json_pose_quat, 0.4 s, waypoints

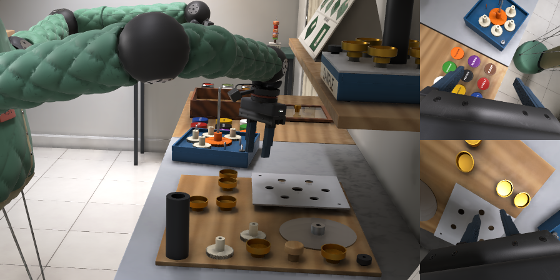R 754 6 117, -7 -7 -99, -71 71 0, 44. L 571 605 201, 12 -47 -87, -97 -25 0, 110. Base. Camera 712 -1442 547, -5 96 -27, 100 6 3
{"right": {"position": [0.754, 0.006, 0.117], "rotation": [0.049, 0.383, -0.922, 0.020], "gripper": 0.044}, "left": {"position": [0.571, 0.605, 0.201], "rotation": [0.153, 0.766, -0.592, 0.199], "gripper": 0.110}, "base": [0.000, 0.000, 0.000]}

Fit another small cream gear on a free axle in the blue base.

{"right": {"position": [0.749, -0.140, 0.110], "rotation": [0.027, 0.355, -0.934, 0.011]}}
